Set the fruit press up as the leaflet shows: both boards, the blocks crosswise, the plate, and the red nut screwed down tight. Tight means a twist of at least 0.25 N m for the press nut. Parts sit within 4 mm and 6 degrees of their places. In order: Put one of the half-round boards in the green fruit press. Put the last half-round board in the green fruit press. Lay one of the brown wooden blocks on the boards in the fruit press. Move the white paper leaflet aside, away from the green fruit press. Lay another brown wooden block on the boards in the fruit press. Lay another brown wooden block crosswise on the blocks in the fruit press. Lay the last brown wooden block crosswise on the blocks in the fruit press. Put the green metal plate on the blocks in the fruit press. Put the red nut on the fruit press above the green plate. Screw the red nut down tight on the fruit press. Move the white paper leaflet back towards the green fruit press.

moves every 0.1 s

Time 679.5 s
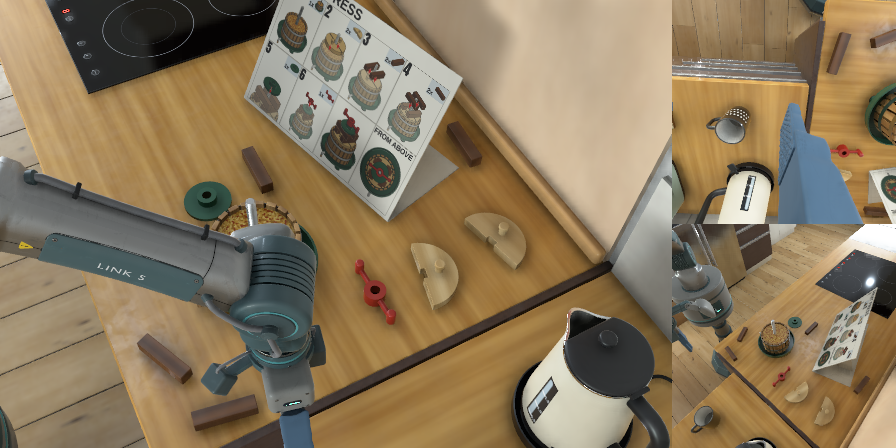C555 R488717341501600500476500597090e400617345

R498499501
B504503500
B514512500
B525522500
R502500505 B534529500
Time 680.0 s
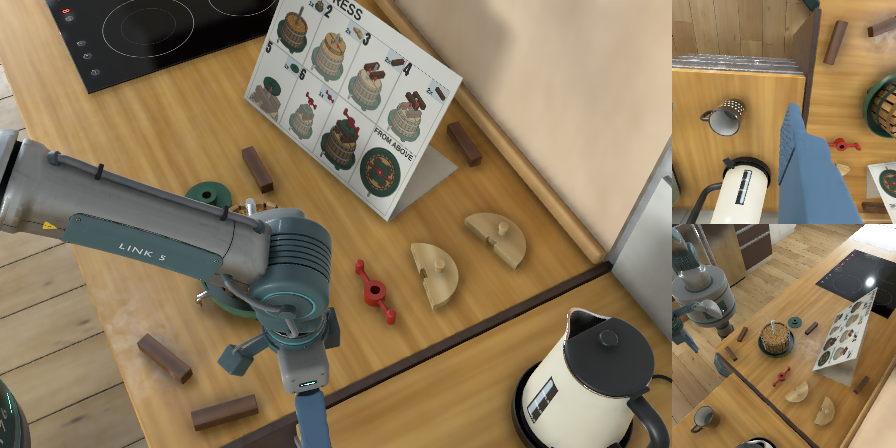C555 R494717349501600500476500597090e404617351

B537532500
B534530500
B526522500
B514512500
hold
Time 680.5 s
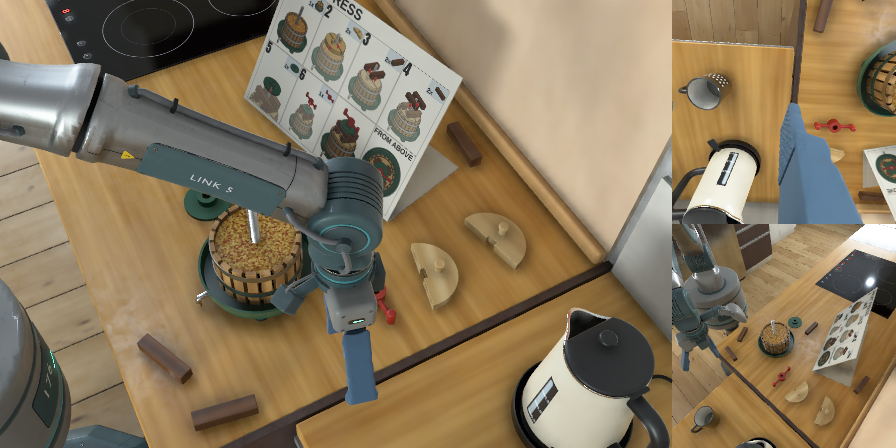C555 R504717364500600500476500597090e415616367

hold
hold
hold
hold
hold
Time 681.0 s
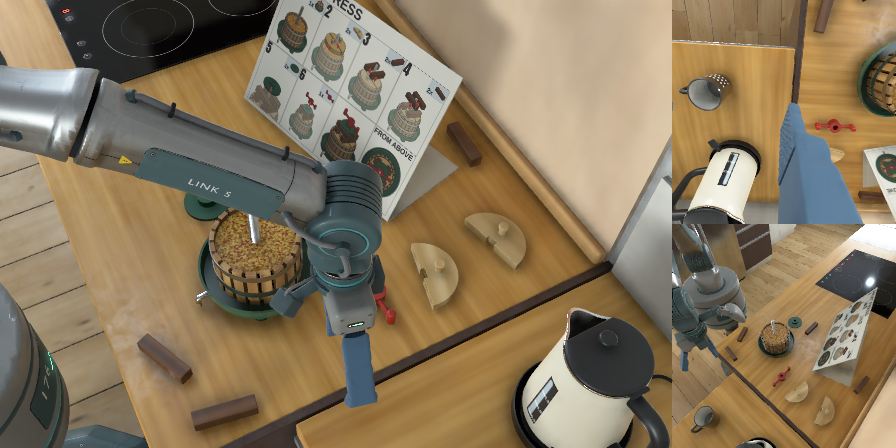C555 R504717363500600500476500597090e416617367

hold
R508509514501516499460
R518520527502533498460
R523527534502540498460
R523525533502540498500
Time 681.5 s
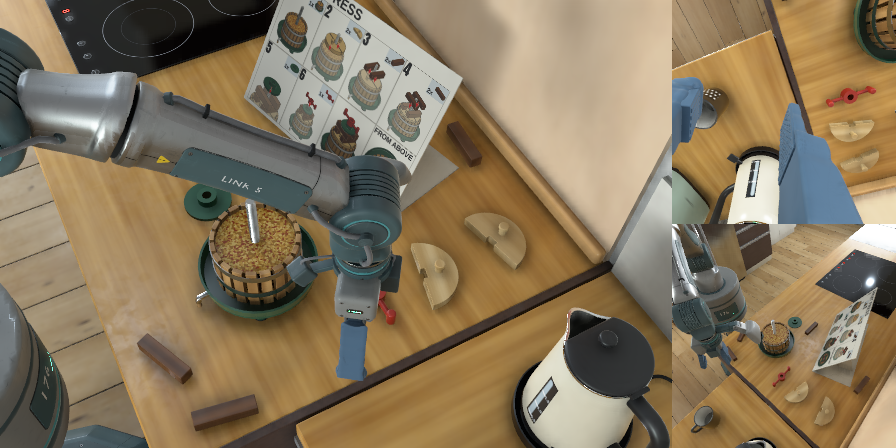C555 R512726374502600502523498597058e422622370

R522524532503539497468
R521524532503539497500
R522524533504540498500
R522524533504540498500
R522525532504539498500
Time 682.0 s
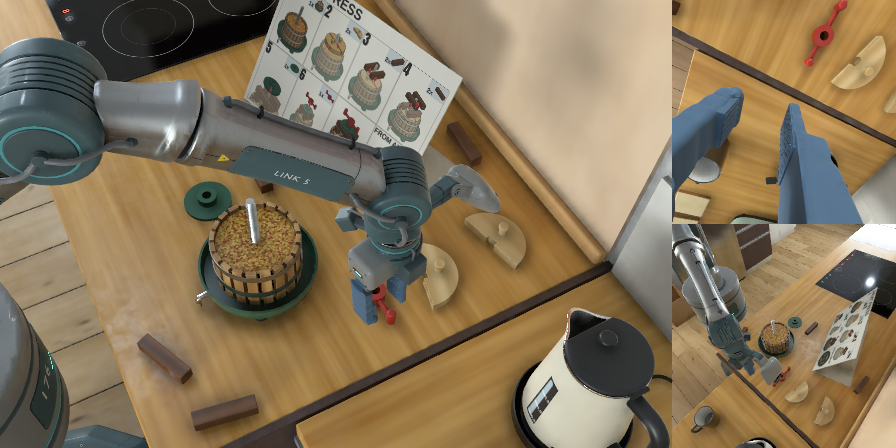C555 R525739391507600504582492556039e433633378

R522524532505539498500
R522524532505539499500
R522524533506539499500
R522525533506539499500
R522524532506539499500
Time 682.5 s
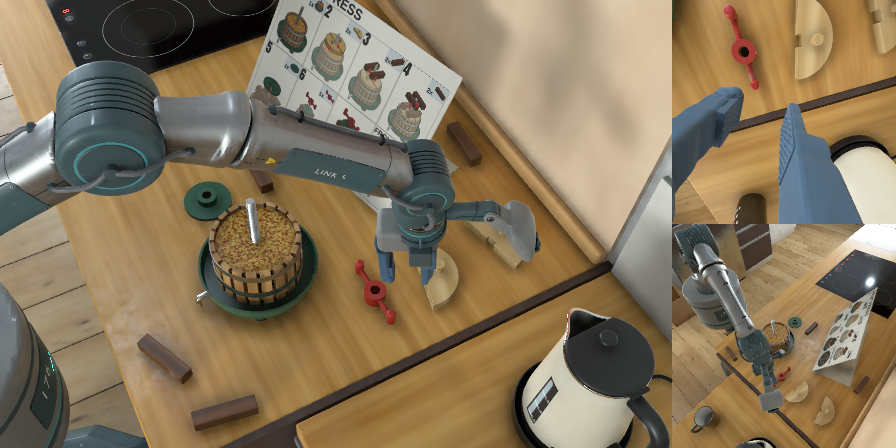C555 R537753408512599508598490485039e443647386

R522524532506539500500
R522524532507539500500
R521524530507537500500
R519521527507533500500
R515517522506527500500
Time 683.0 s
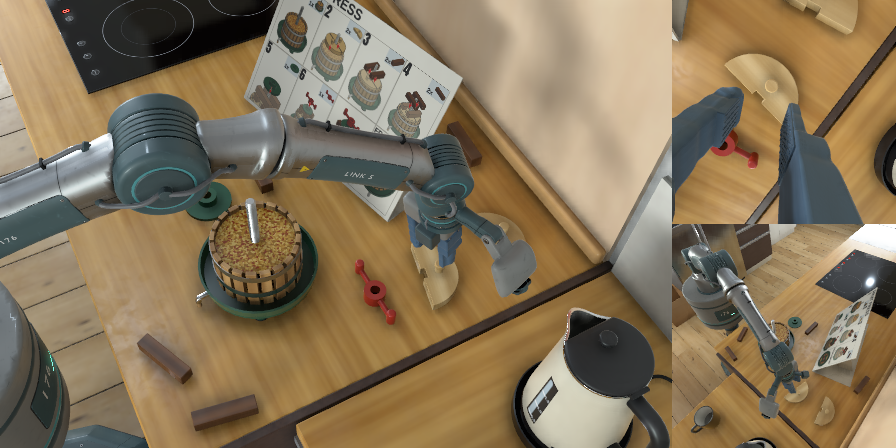C555 R549766424516598511567497426039e451667394

R511512517505521500500
R506506509503512500500
R501501503
hold
hold
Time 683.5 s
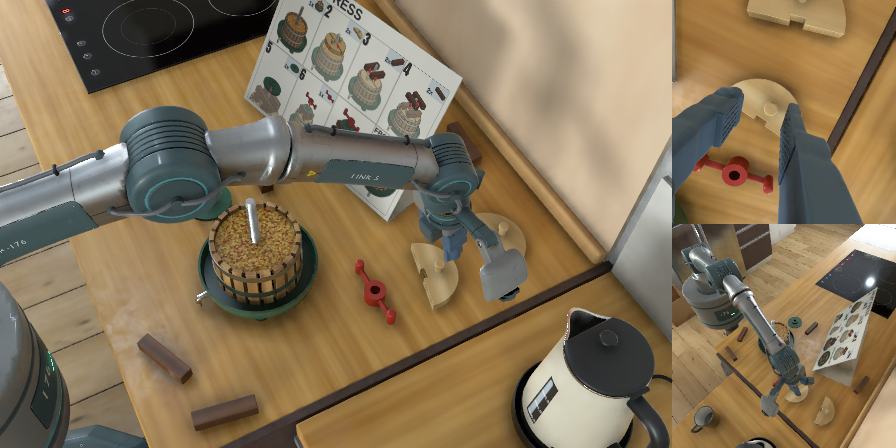C555 R551769428517598512556500417039e453674396

hold
hold
R497498498
hold
hold
hold
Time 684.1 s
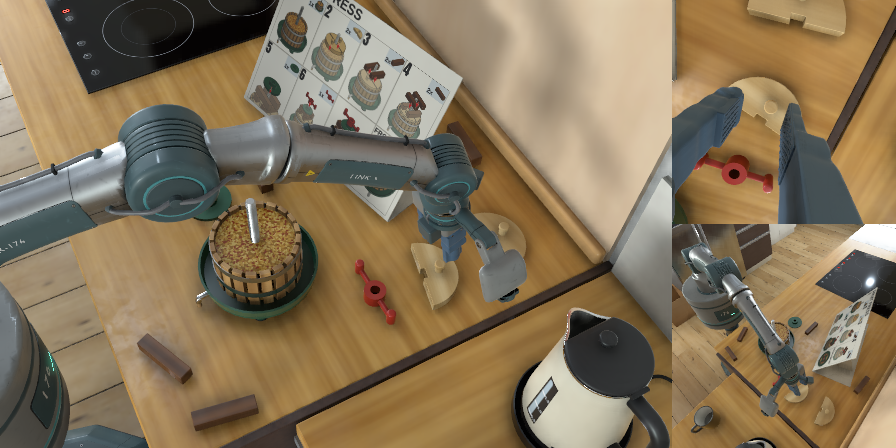C555 R551768427517598512556500417039e452673396

R498510499500501500500
R498522499500502500500
R498527499
R499523501
R499518501
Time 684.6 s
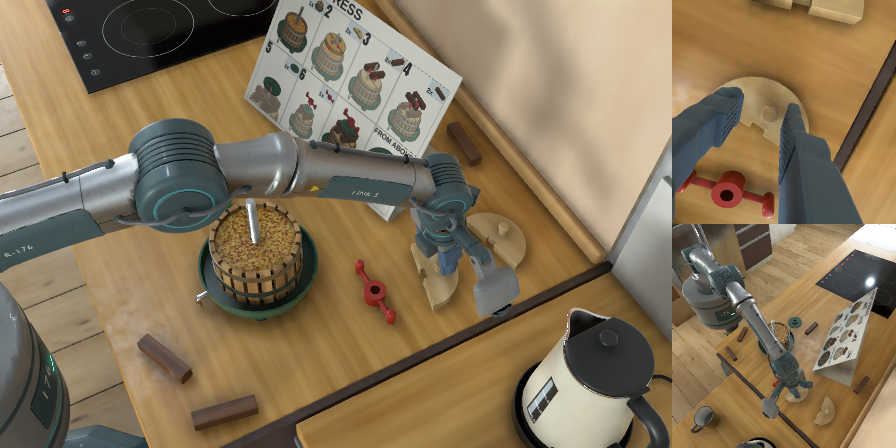C555 R551780428517598511554500416039e454680396

R499512502
R498506501
R498502501
hold
R498499500
R498498500500500500461
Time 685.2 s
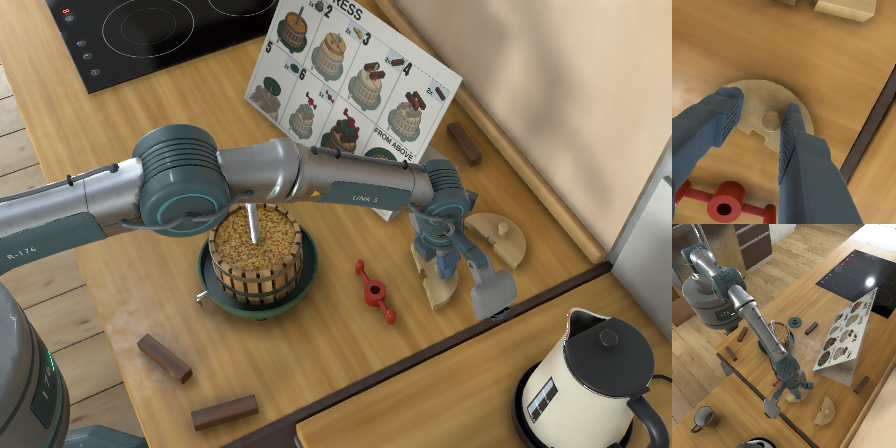C555 R551783429517598512554500416039e454683397

hold
hold
R498499499
hold
hold
R498498499
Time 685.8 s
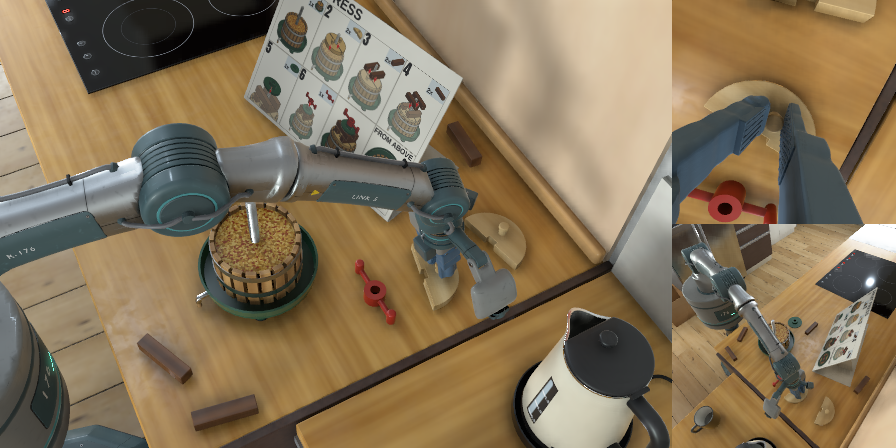C555 R551783429518598511554500416015e454683397

R498493499
R499486499
R499478499
R498476499
R498483499
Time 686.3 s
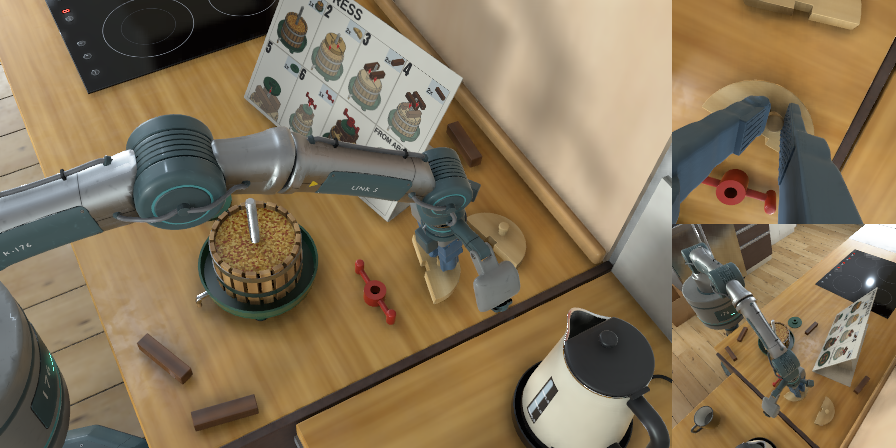C555 R551776428518598512554500416015e453678397

hold
hold
hold
R477485503500496500500
R456471506500493500500
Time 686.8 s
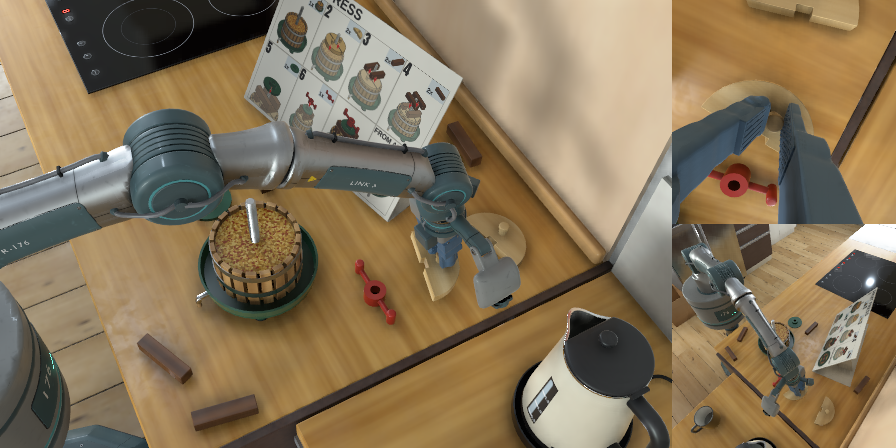C555 R548773429517598512556500417015e452672397

R444461507499491499500
R442464507499491501500
R444465507500490501500
R444465507500490502500
R442468507500490501500
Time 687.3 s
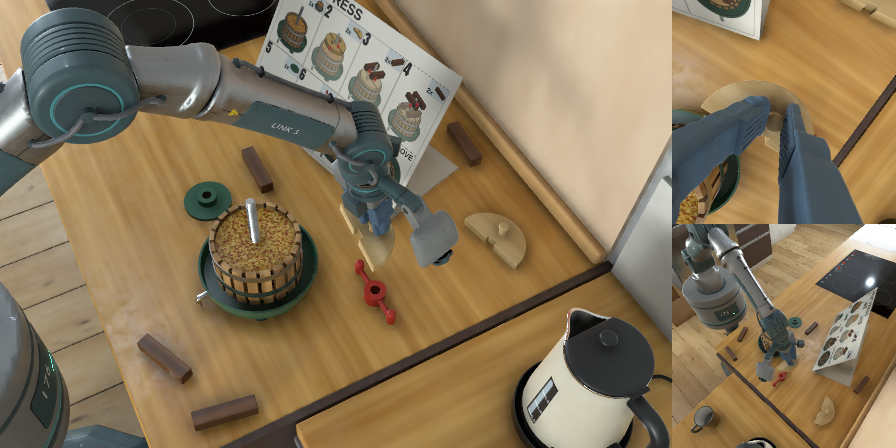C555 R518754433516598514569499428015e433638397

R440474508499490501500
R439483508499490501500
R440492508500490501500
R449498506500491501500
R461499505500493501500
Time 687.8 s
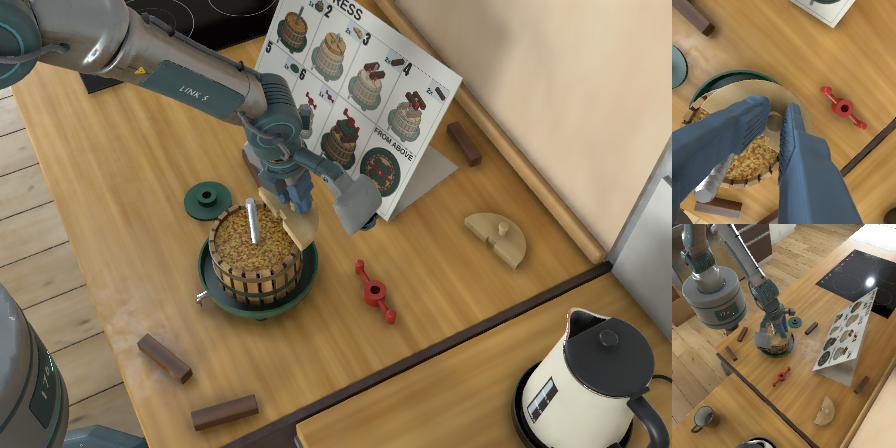C555 R488747437514598516581498441015e414620396

R477499503500496501500
hold
hold
hold
hold
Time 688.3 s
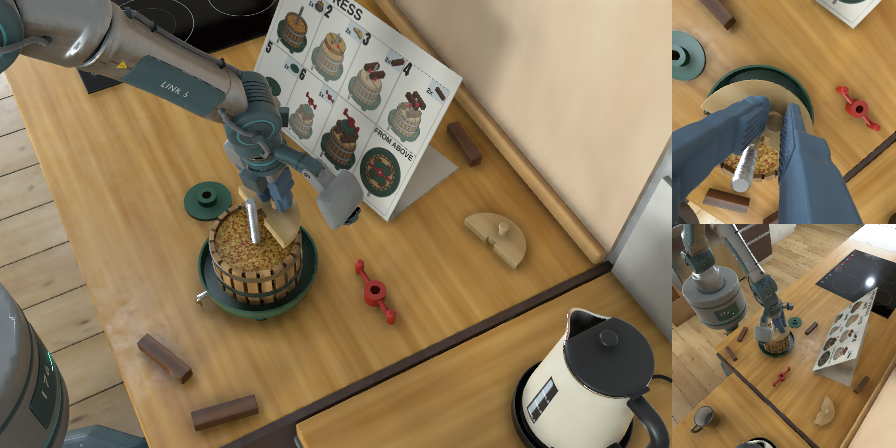C555 R482747438513598516583498444015e412619396

hold
R495505495
R491511492501500499500
R492513492
R495511495
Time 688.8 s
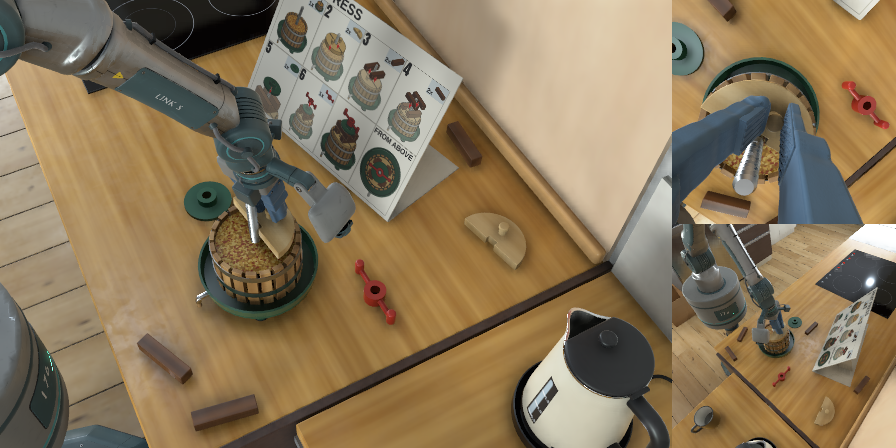C555 R480752435514598517583498444015e412619396

R498510498
R499509500
R499505499
hold
R499499499
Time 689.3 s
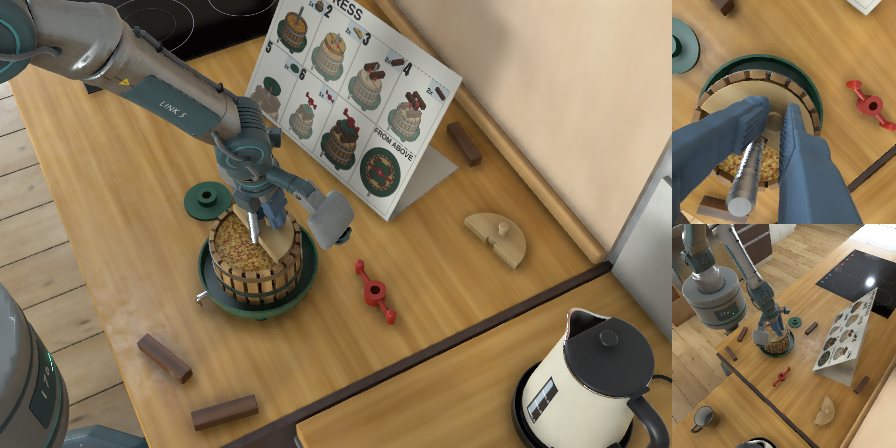C555 R480756435514598517583498444015e414621397

hold
R499499499500500500514
R499499499500500500511
hold
hold
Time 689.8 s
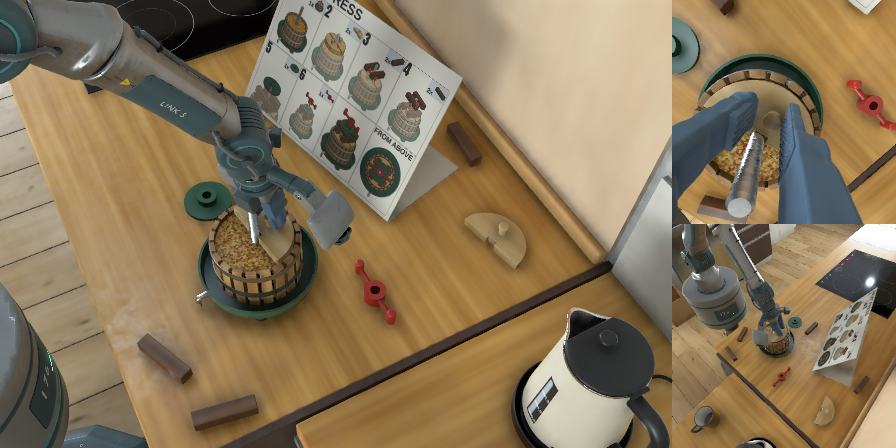C555 R480756435514598517583498444026e414621397

hold
R500495499
R500490498
R499484497
R499479497
R503478498501501499500
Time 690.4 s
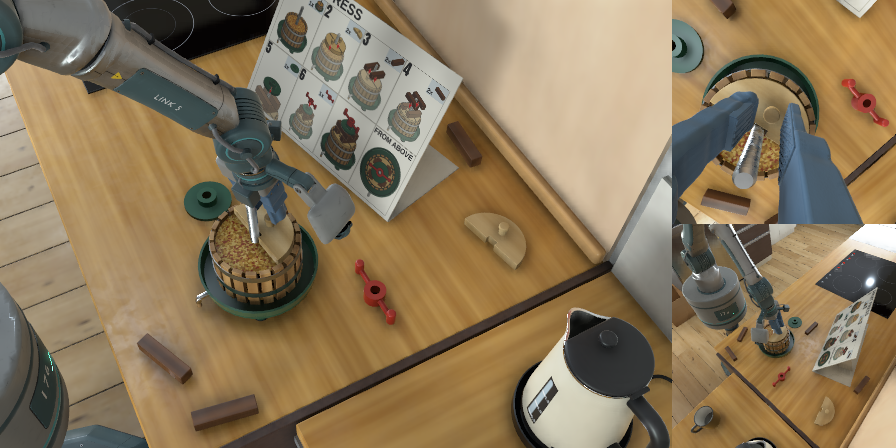C555 R480750434514598517583498444026e411618395

R510481500501502498500
R527495505503503496500
R544509510505504494500
R554518512507506493500
R556519512507506492474
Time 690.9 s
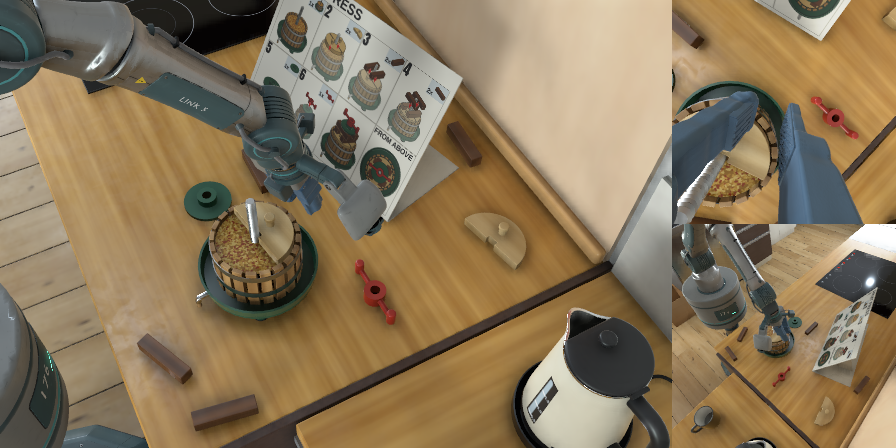C555 R497750438522595522579496439026e419623396

R556519512508506491500
R556519513508507491500
R557519513508507492500
R557519513508506492500
R557519513509506491500
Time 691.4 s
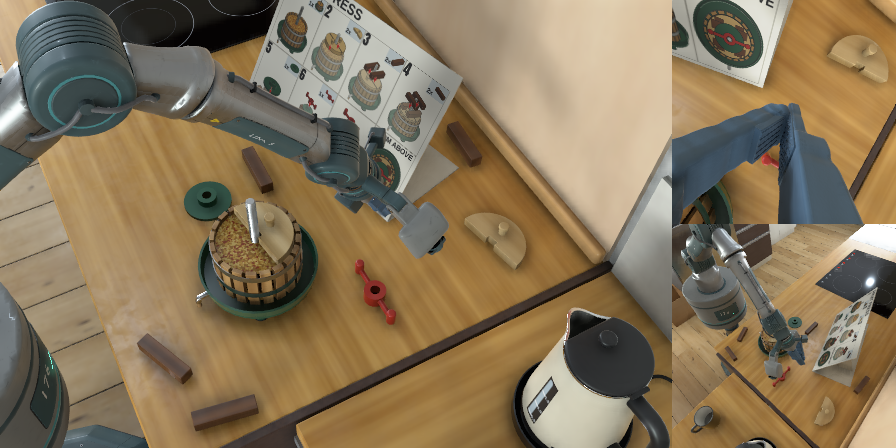C555 R528761445537587531571495429000e436642399

R557519513509506491500
R557519513509506492500
R557518513509505492500
R554517512509505492500
R550516511509505492500
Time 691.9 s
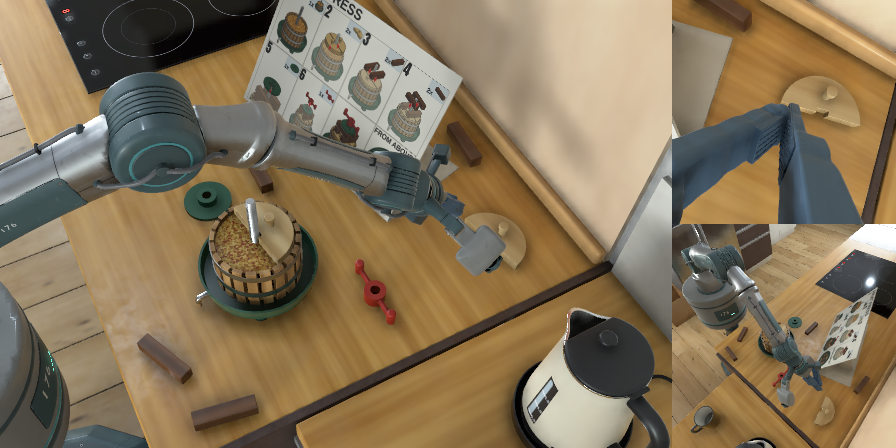C555 R558771452551577539563498422000e449669401

R541512509507504493500
R530508507505503495500
R515503504
R504501501502501498500
R499498499
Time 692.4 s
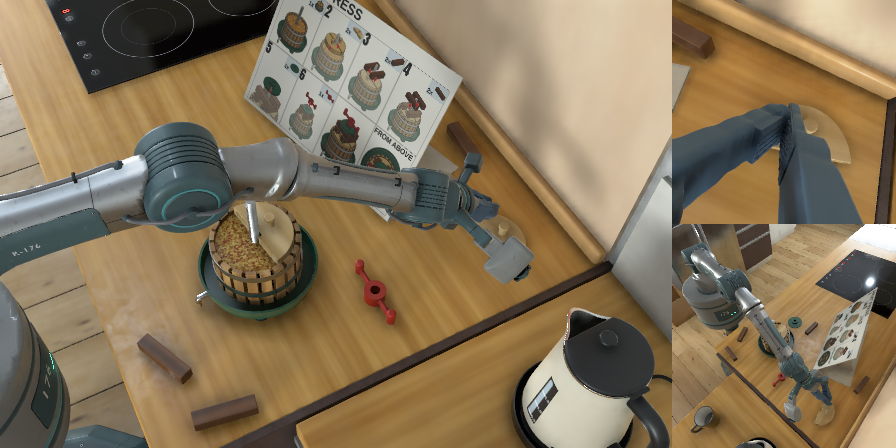C555 R572776456557570543560500420000e454687401

hold
hold
hold
hold
hold
R497498499
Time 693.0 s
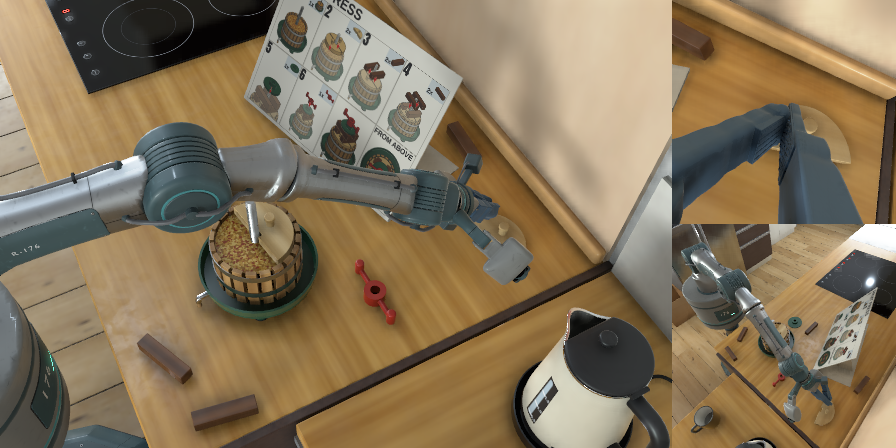C555 R572776455558570543559500419000e454687401

hold
hold
R497499499
hold
R499503499
R501511500
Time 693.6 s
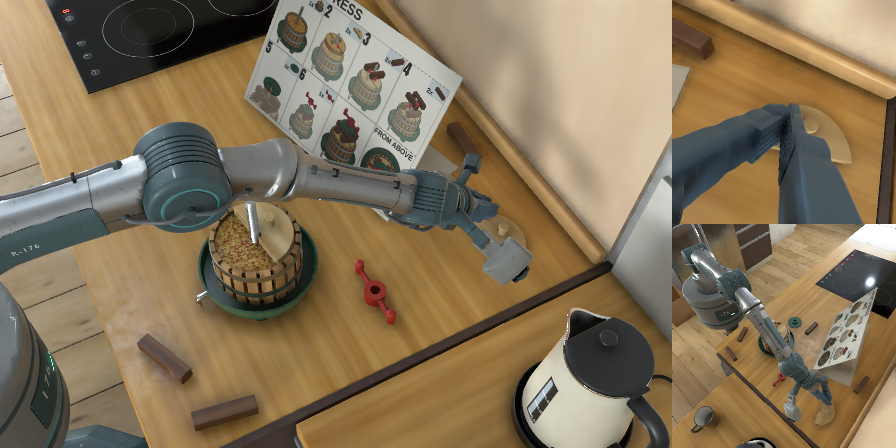C555 R572776456558569543559500419000e454687401

R501515500
R501512500
R498508499
R493506497499500501500
R486505495497500503500
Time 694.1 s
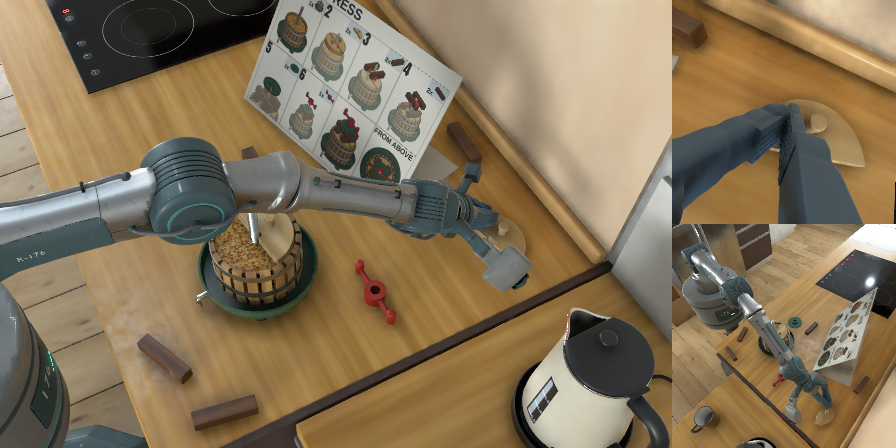C555 R573782456558570542559500419000e454693402

R477505493495500506500
R471505491494500509500
R469505490494500510500
R469505490494500509500
R469505490493500509500
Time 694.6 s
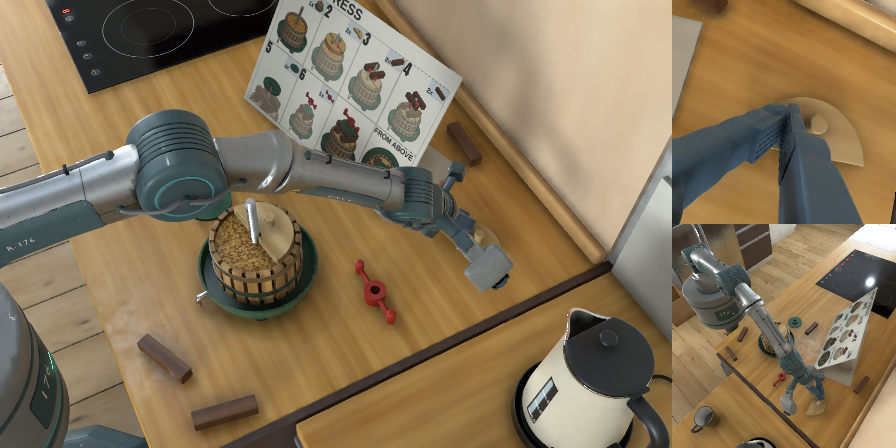C555 R561783452548580535559500419000e452681403

R469505490493500510500
R470505490493500510500
R470505489493500510500
R469505490493500510500
R469505490494500510500
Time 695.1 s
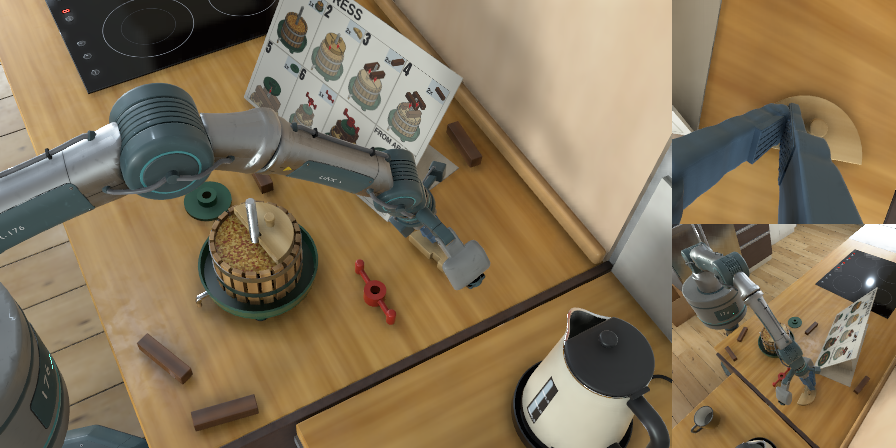C555 R547783447535590525559499419000e449672404

R469505490494500510500
R469504490493500509500
R469504490493499509500
R476504492495500508500
R486503495
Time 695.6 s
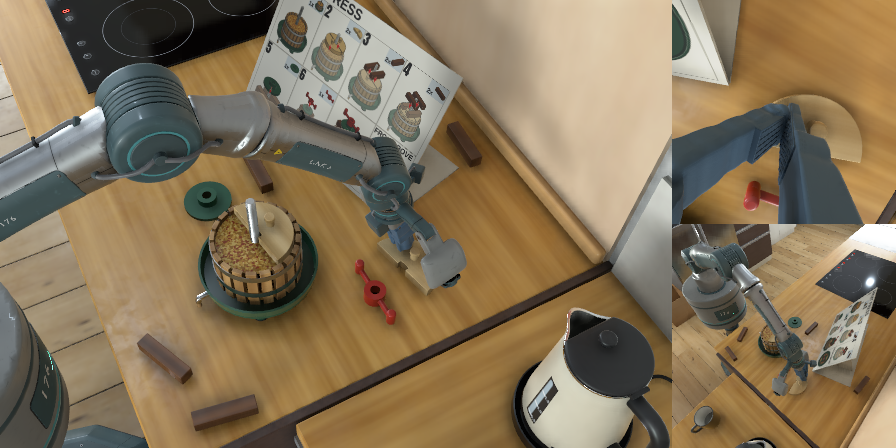C555 R533784443521596515559500419000e447666405

R494503497499500502500
hold
hold
R497491499
R498479497499499501500
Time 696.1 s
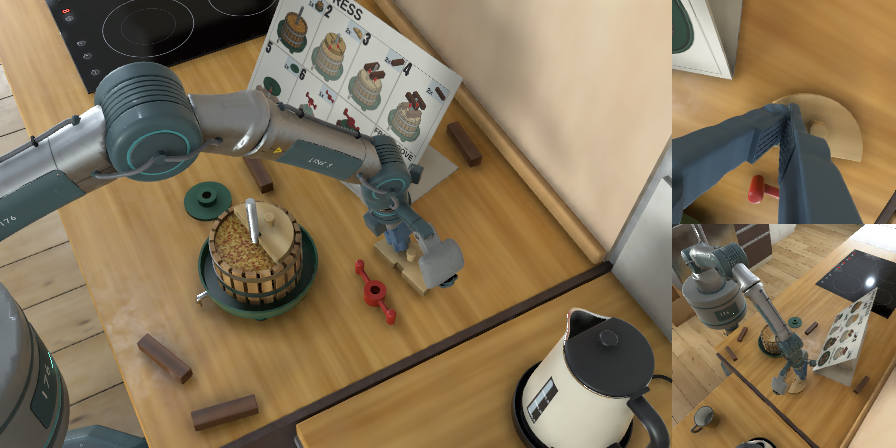C555 R532784443520597514559500419000e447665405

R504468492496495504500
R510467485493490508539
R515475481491488510500
R516485479490487511500
R511491482492489510500
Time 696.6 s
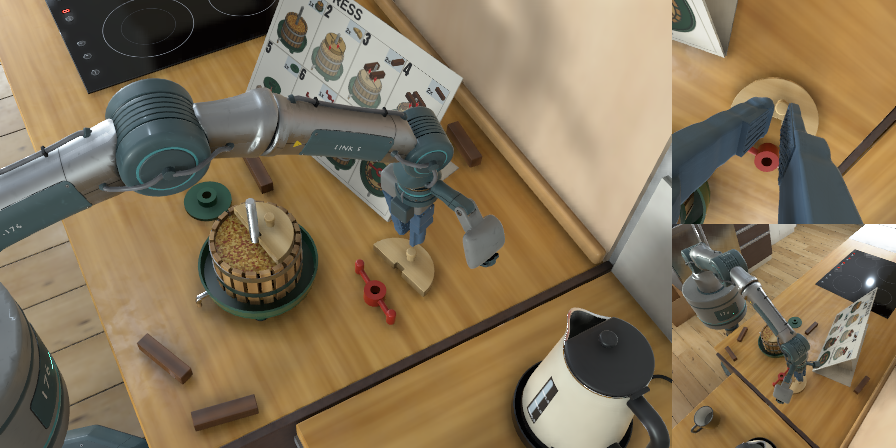C555 R538770436505600504572499431024e450673403

R504495490496494505500
hold
hold
hold
R498499499
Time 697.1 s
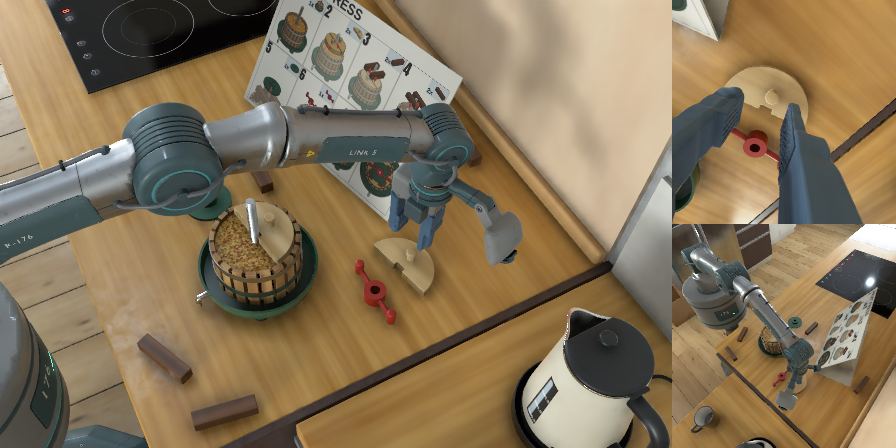C555 R539769433500600500576500435039e452680403

hold
hold
R498511499
R497523500
R497529500
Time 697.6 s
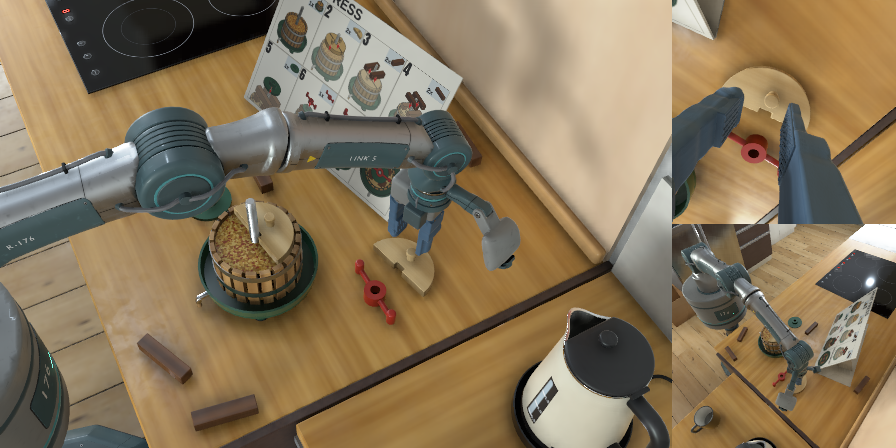C555 R539774433500600500576500435039e452683403

R497524500500499500500
R496519500
R497512500
R497507500
R497502500
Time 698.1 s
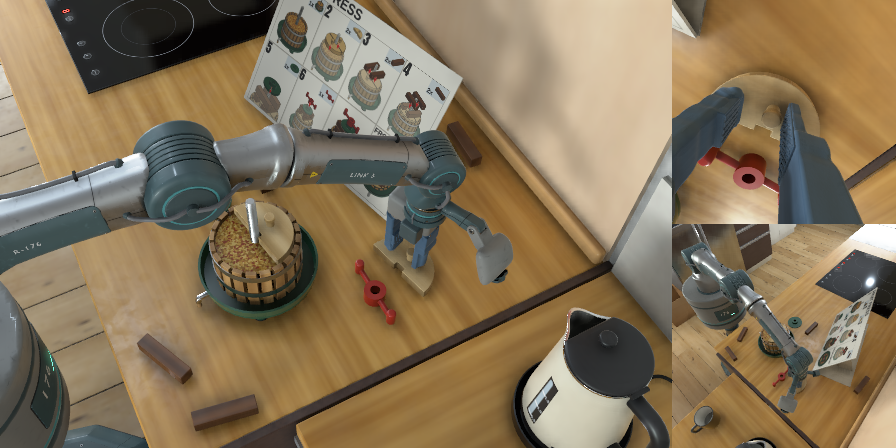C555 R538784434500600500576500435039e453689404

hold
hold
R498499499
R498499499500500500461
hold
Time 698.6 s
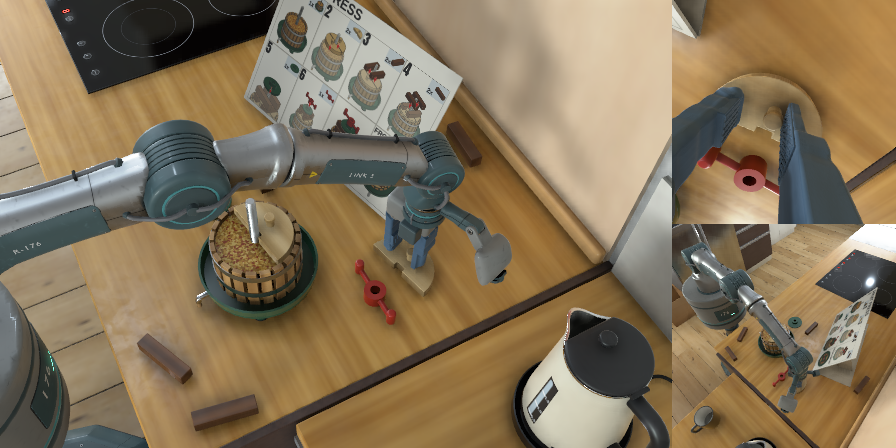C555 R538785434500600500576500435039e453689404

hold
hold
hold
hold
R498495499
R498489499
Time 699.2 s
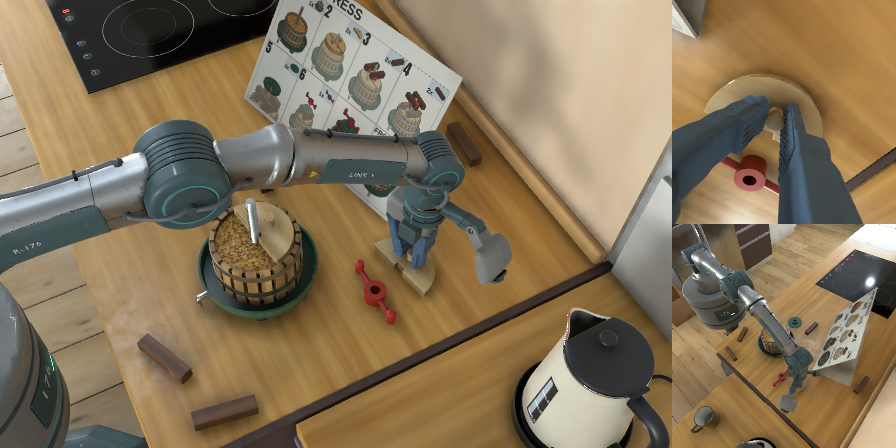C555 R538784434500600500576500435016e453688404

R498481499
R498476499
R498479499
hold
R498497499
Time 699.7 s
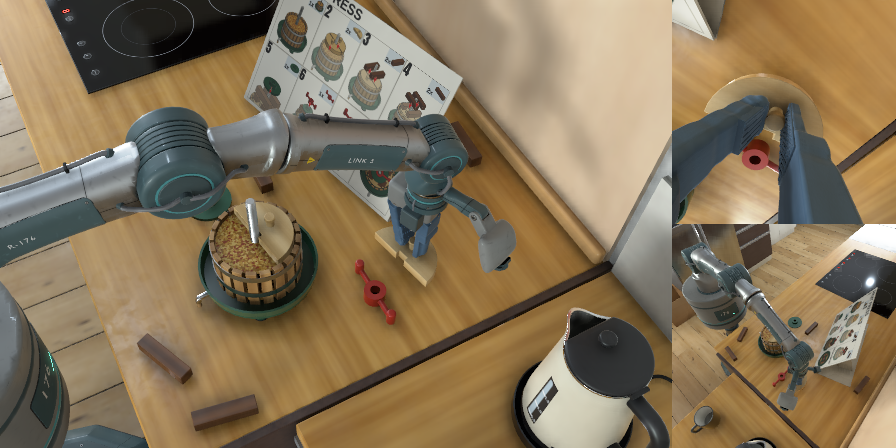C555 R538776434500600500576500435016e452683404

hold
hold
hold
R484489491500487500500
R470480483500474500500
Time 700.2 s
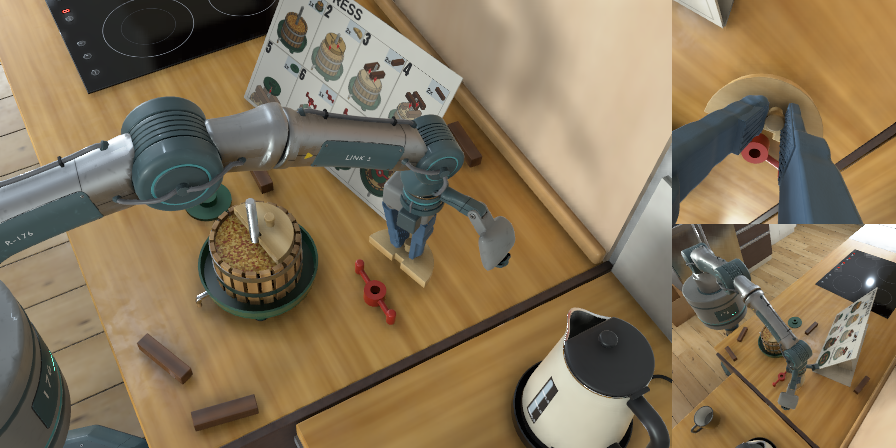C555 R535774432500600500584500446016e451678403

R461472478501467499500
R458473477500464500500
R458473477500462501500
R459474477500462502500
R458473477500462502500
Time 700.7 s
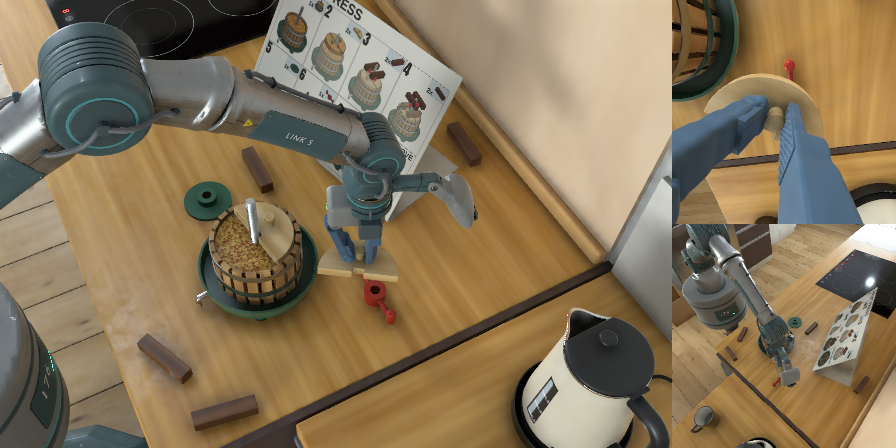C555 R513760420501600500599499512016e438644396

R458473477500462501500
R458472477500462501500
R458473477500462501500
R458473477499462501500
R458473477499462501500
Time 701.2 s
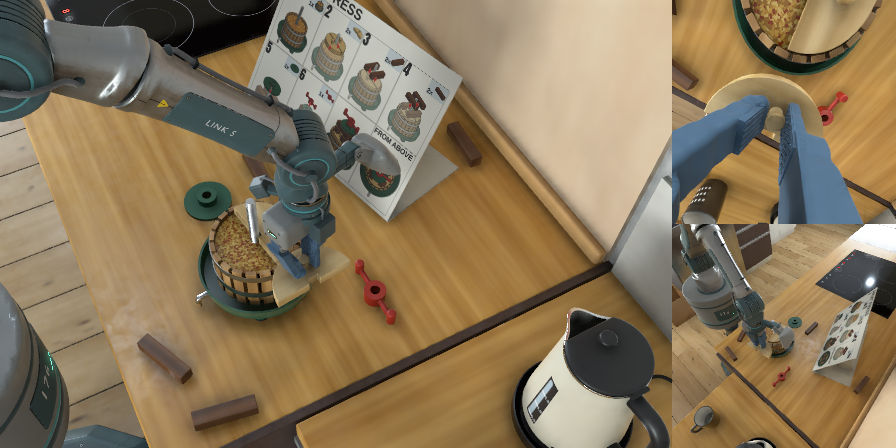C555 R491746408502600500567499574016e421623388

R458473477500462502500
R459473477500462502500
R460473478499462502500
R460474479499462501500
R463480485500464501500
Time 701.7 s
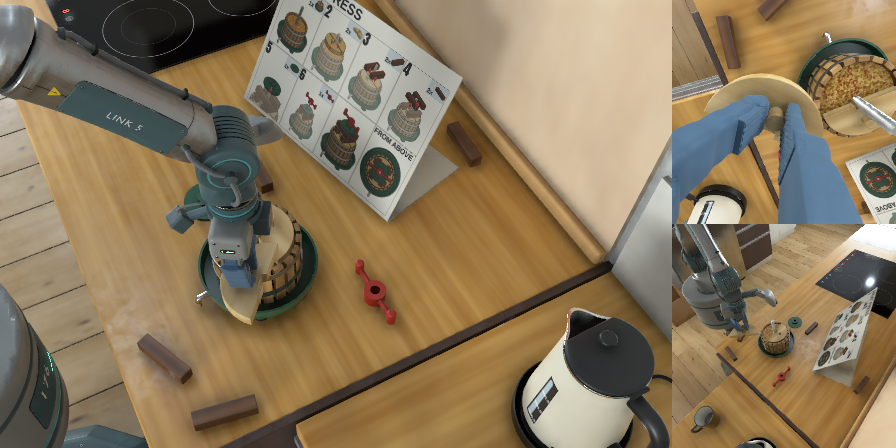C555 R469733397502600500501500600016e399608380

R468487493500467501500
R475496505499470502500
R481504516499473502500
R488513527500476501500
R494522536500479500500
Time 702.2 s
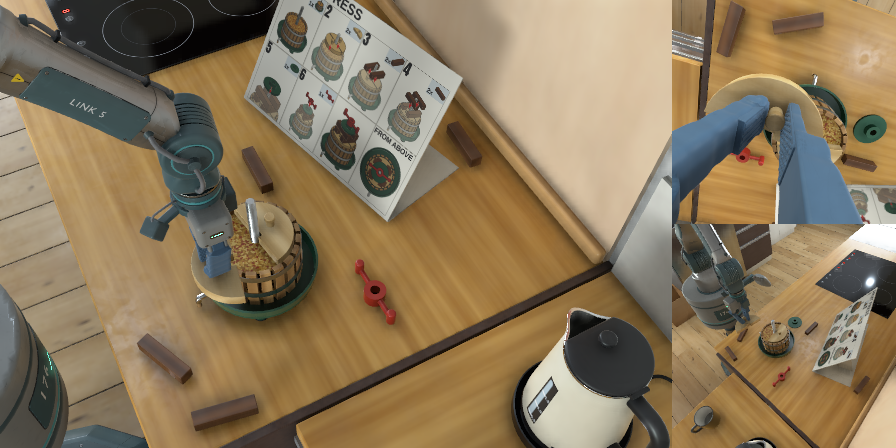C555 R459735404500600500451500587016e392605381

R498528543500482500500
R501530546501484500500
R501526541501487500500
R501520532501490500500
R500512519502494500500
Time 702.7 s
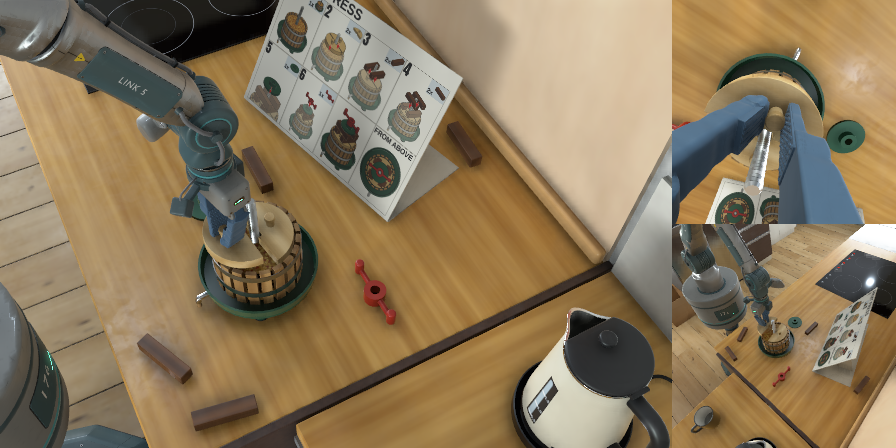C555 R459749425500600499431501572016e403613394

R500504507
R500499500501500499500
hold
hold
hold
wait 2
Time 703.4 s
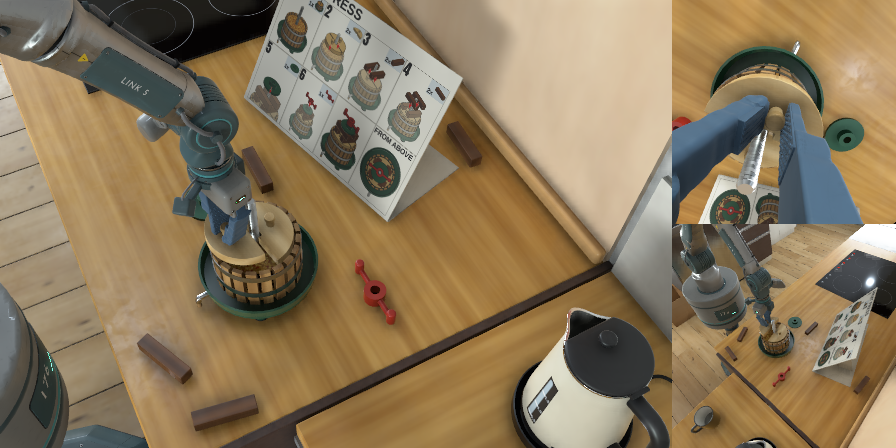C555 R460750426500600500431500572016e404614395

R500499498
hold
R500498499
hold
hold
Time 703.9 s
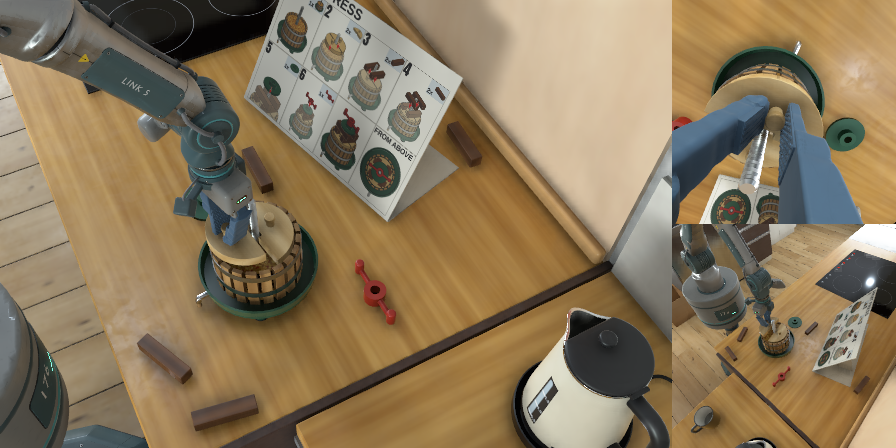C555 R460750426500600500431500572016e404614395

R503502502496500504500
R508505506491500509500
R510507508490499510500
R508507507492499509500
R503507503495499505500
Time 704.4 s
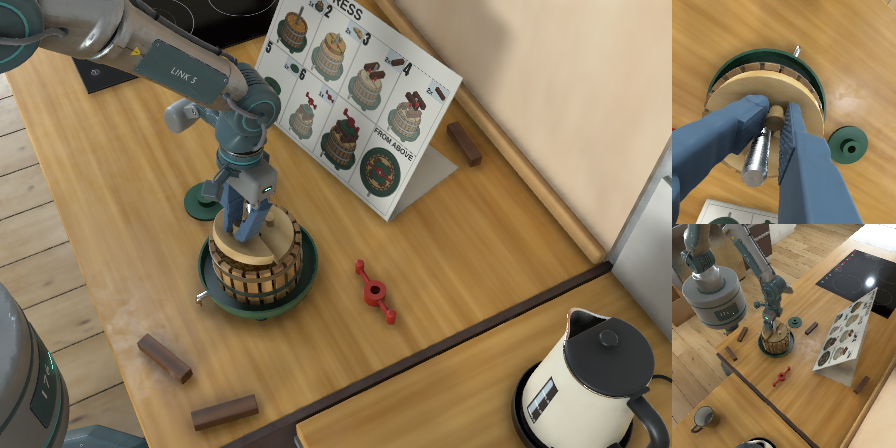C555 R463753429485598486430500572016e414622403

R502508501
R501509501
R501508501501500499500
R501505502
hold
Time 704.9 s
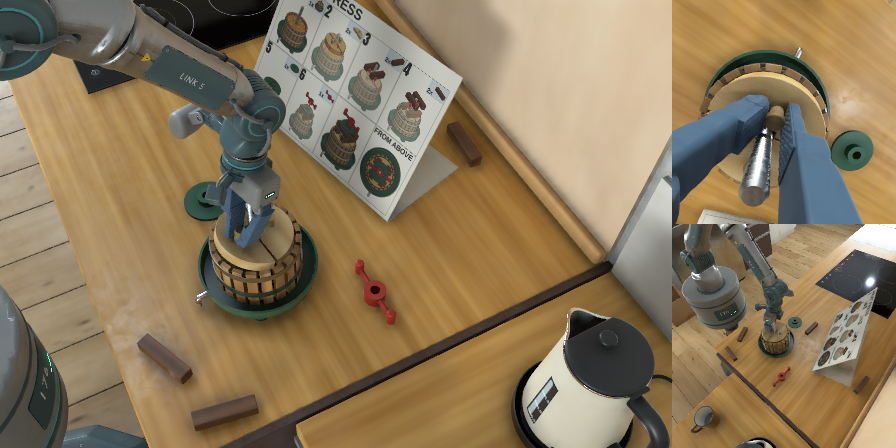C555 R464756428485598485430500572016e417625405

hold
R500501501505500493500
R498499500510500487500
R498496499512501485500
R497492498511501487500
